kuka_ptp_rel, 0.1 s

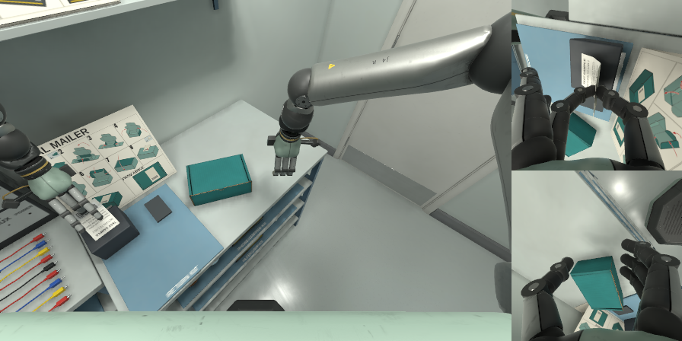R joints 110 19 -123 97 -55 4 -15, 587 -82 1027, 20 6 -98, -98 -4 -21, 70, tips 0 -44 145, 23 43 147, 0 43 146, -23 43 147. L joints 115 73 -131 88 -82 22 -30, 412 507 1011, -19 -21 -96, 63 72 -29, 0, tips 0 7 143, 23 -87 141, 0 -6 146, -23 -79 145. Torso joints 839. Base. Head 0 52. Camera 131 3 1559, 61 0 -79, 0 -100 0

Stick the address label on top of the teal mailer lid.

R: GRIP(69.4)
L: PTP_REL {A1 4.34, A2 2.00, A3 -1.46, A4 4.82, A5 -0.99, A6 -2.22, A7 4.78}
L: GRIP(0.3)
